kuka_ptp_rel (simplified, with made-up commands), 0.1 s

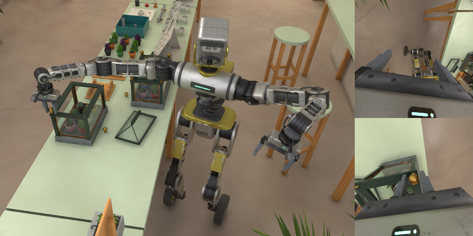R joints 80 74 -65 40 -103 97 -51, 371 -686 204, 0 0 -100, 26 -97 0, 33. L joints -35 117 51 83 -54 100 -162, 419 375 382, 0 -26 -97, 0 -97 26, 110. Torso joints 397. Base. Camera 1348 355 1315, -70 -27 -66, -39 92 4

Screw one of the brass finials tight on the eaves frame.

R: PTP_REL {A1 0.06, A2 -0.05, A3 0.00, A4 -0.11, A5 -0.03, A6 0.05, A7 -0.05}
R: GRIP(15.0)
